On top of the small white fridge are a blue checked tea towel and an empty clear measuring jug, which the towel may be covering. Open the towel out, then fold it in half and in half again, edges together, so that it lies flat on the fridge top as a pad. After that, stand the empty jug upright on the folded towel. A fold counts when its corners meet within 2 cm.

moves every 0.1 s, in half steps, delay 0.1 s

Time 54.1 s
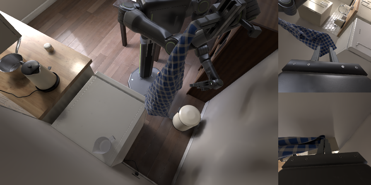C567 R543569332414483452518402504003e548635376 L597727364404479484477596513029e628726442

R520470503496496510500 L497498504401478485500
R514476504496496510500 L496498501401478485500
R506486503 L496498501401478483500
L498498502401480483500
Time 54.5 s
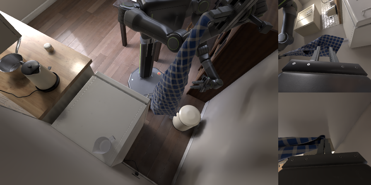C567 R548564332416476451524403506003e549631377 L597727364404479484493579440029e628726442

L498498502401480483500
L498498502403480485500
L497498504421482488500
L496496501445488491500
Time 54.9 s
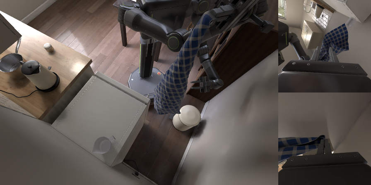C567 R548563332416476451524403506003e549631377 L597727364403479485510526404029e628726441

L489494490470494497500
L482490475489498506500
L472484459498500512500
L463478450500500516500
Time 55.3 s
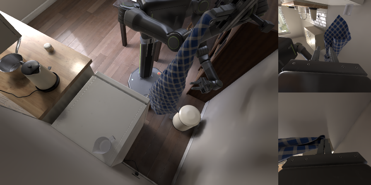C567 R549563332416476451524403506003e549631377 L596726361404476485516499401029e626726438

L462476448498500516500
L465480452498500516500
L473484463498498512500
L483488479499498506500
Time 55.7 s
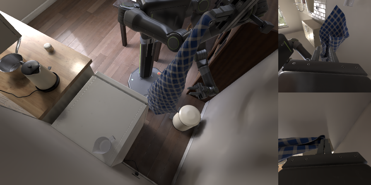C567 R548564331416476451524403506003e549631378 L587721348408463486516500401029e619721424

L491492493500500502500
hold
R495498503 L498498502500500500500
hold
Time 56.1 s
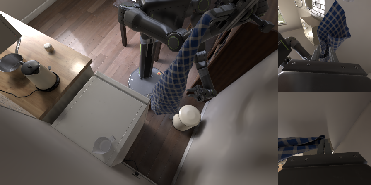C567 R549563332416476451524403506003e549631378 L586720346409461485516500401029e618720423

hold
hold
hold
R495498505 L495498503
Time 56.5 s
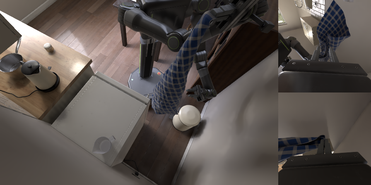C567 R548563332416476451524403506003e549631378 L586720346409461485516500401029e618720422

hold
hold
hold
hold
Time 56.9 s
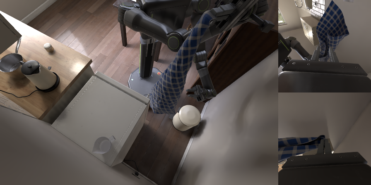C567 R548563332416476451524403506003e549631378 L586721346409461485516500401029e618721423

hold
hold
hold
hold
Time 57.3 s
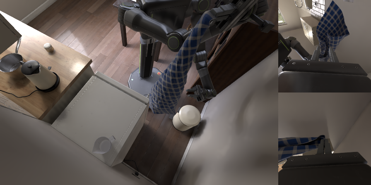C567 R548563332416476451524403506003e549631378 L586721346409461485516500401029e618721423

hold
hold
hold
hold
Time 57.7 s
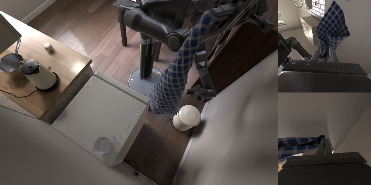C567 R548563332416476451524403506003e549631378 L586721346409461485516500401029e618721423

hold
hold
hold
hold
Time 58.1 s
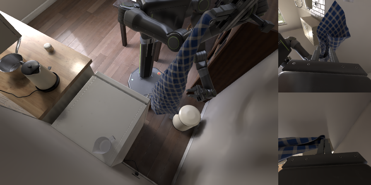C567 R548563332416476451524403506003e549631378 L586721346409461485516500401029e618721423

hold
hold
hold
hold
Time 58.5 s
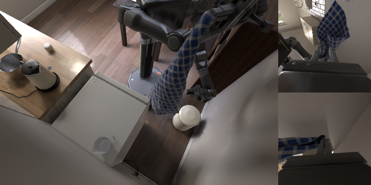C567 R548563332416476451524403506003e549631378 L586721346409461485516500401029e618721423

hold
hold
hold
hold
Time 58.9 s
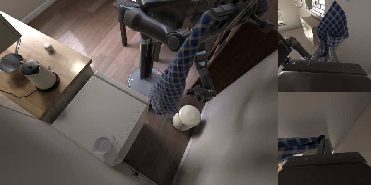C567 R548563332416476451524403506003e549631378 L586721346409461485516500401029e618721423

hold
hold
hold
hold
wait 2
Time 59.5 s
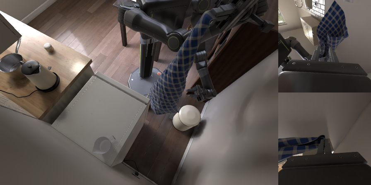C567 R548563332416476451524403506003e549631378 L586721346409461485516500401029e618721423

hold
hold
hold
hold
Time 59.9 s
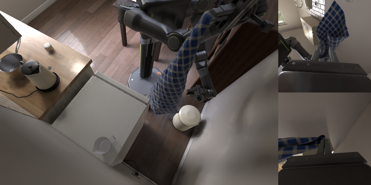C567 R548563332416476451524403506003e549631378 L586721346409461485516500401029e618721423

hold
hold
hold
hold
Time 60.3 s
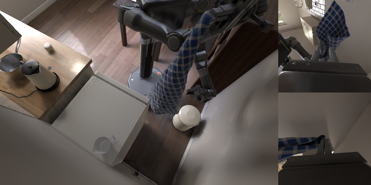C567 R548563332416476451524403506003e549631378 L586721346409461485516500401029e618721423

hold
hold
hold
hold
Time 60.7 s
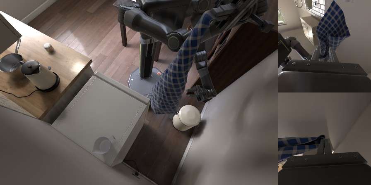C567 R548563332416476451524403506003e549631378 L586721346409461485516500401029e618721423

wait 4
L476498498500498502500
L454500495499498506497
L435500490498498510500
L423500486498498512500
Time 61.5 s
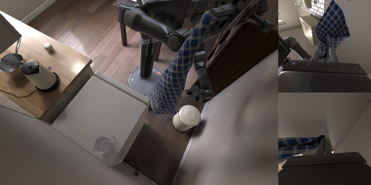C567 R549563332416476451524403506003e549631378 L582721345410459485517500401029e615721422

L425498486498498512500
L433494488496498512500
L439492489496498514500
L441490491498498514500
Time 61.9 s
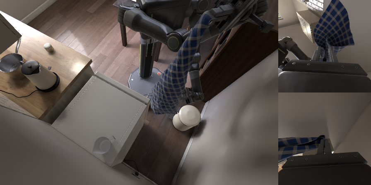C567 R548563332416476451524403506003e549631378 L564721341416449484519499402026e602719416

L450490494498498512500
L462490494498498510500
L478494499
hold
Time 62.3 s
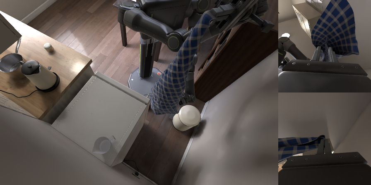C567 R548563332416476451524403506003e549631378 L556719339421441484520500402026e597717413

hold
hold
hold
hold
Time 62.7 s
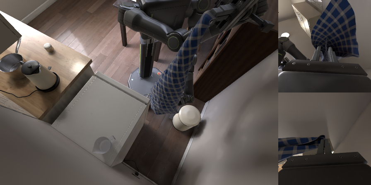C567 R548563332416476451524403506003e549631378 L555719339421441484520500402026e596717413

hold
hold
hold
hold
hold
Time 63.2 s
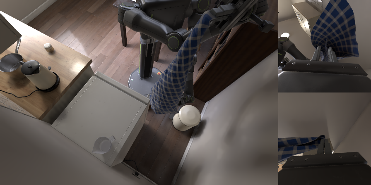C567 R548563332416476451524403506003e549631378 L555719339421441484520500402026e597717413

hold
hold
hold
hold
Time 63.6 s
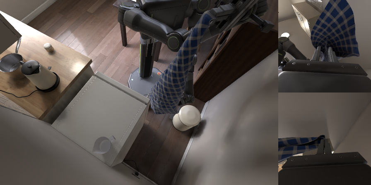C567 R548563332416476451524403506003e549631378 L555719339421441484520500402026e597717413

hold
L480492497
L463486492500496498500
L453480489500494498500
L451482488500494498500
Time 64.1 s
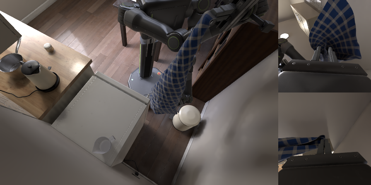C567 R548563332416476451524403506003e549631378 L550718337421442482522500402026e594717413

L452480486501494496500
L453480489
L459476490500496500500
L469470491497496504500
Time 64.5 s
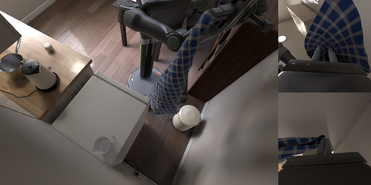C567 R548563332416476451524403506003e549631378 L540714333420443479525500403026e588716413

L476464496497496508500
L482462499498498510500
L484466500498498510500
L488468500497498508500
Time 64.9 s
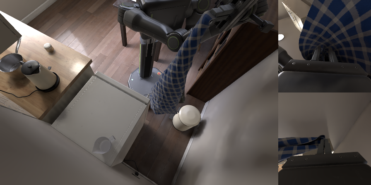C567 R548563332416476451524403506003e549631378 L534706331425437478528500404026e583715412

L494480501
L497492504500500502500
hold
hold
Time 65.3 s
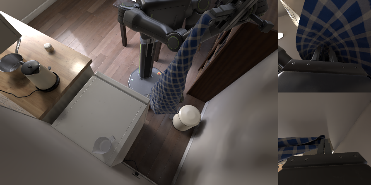C567 R548563332416476451524403506003e549631378 L534703331427436479528500404026e582715412

hold
hold
hold
hold
L499498504
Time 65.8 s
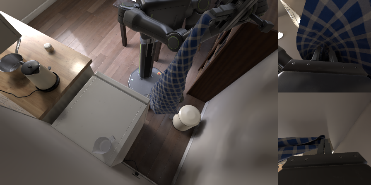C567 R548563332416476451524403506003e549631378 L534703331427436479528500404026e582715412

hold
hold
hold
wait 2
L497496506500500500474
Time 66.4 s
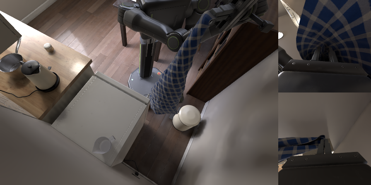C567 R548563332416476451524403506003e549631378 L534703331427436479528500404026e582715412

L497494506
L497494506
L497494506
L497496506
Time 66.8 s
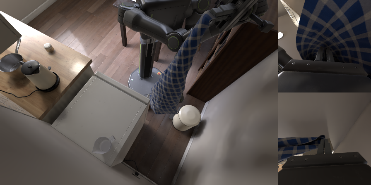C567 R548563332416476451524403506003e549631378 L533703331427436479528500404004e581715413

hold
hold
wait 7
L517496509504504499500
L538496516510510500500
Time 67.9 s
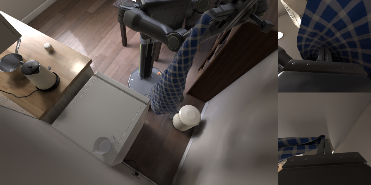C567 R548563332416476451524403506003e549631378 L535703332426436479527501404002e582716414

L555496525516514500500
L562494528518518501500
L560494532522522501500
L552494532524524504500
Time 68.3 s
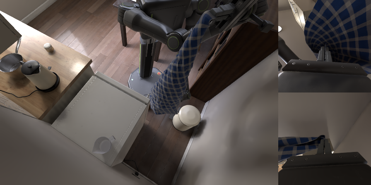C567 R548563332416476451524403506003e549631378 L548702337423439479514515402002e588722421

L543496533526524504500
L540496532526524504500
L534496530522522503500
R493498503 L527496524520520503500
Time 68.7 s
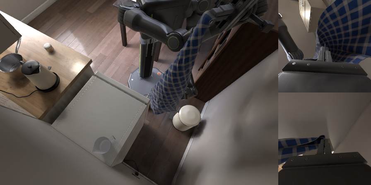C567 R548563332416476451524403506003e549631378 L556702343422441481498532405002e592725426

R484500498503496496500 L514496514528524504500
R471502491505490491500 L501498506541532508500
R454506485511488494500 L496498501559544513500
R438510480516490498500 L496498501576556516500
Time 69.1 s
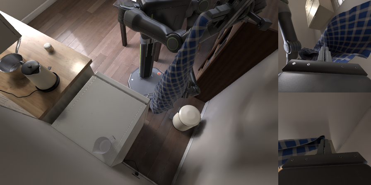C567 R543564330419482445520402503003e547633375 L559701345421441483472560425002e595726428

R429514475520492503500 L496498501584562517500
R423516472521490505500 L498500502584564519500
R421518472523490508500 L498500502584564519500
R423520474523490508500 L497498504586564517500
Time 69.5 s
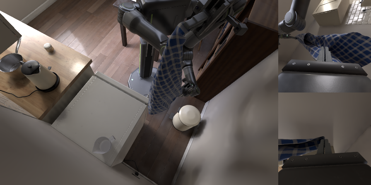C567 R527568323424489436524404488003e540640367 L559701345421441483441580495002e595726427

R425522474521488509500 L499498504586564517500
R425522476521486509500 L499500504586562519500
R425524476521486511500 L500500502586562519500
R426526479518486513500 L500500502582562517500
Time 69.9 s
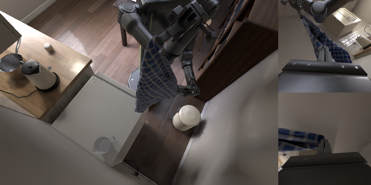C567 R511574317432495427533409475003e528646360 L559701345421441483448550569002e595726428

R426528479518486515500 L500502502567550512500
R428530479518488517500 L501502504549534510500
R430534481520488517500 L507500505528516500500
R432536481519486519500 L515496506511502494500
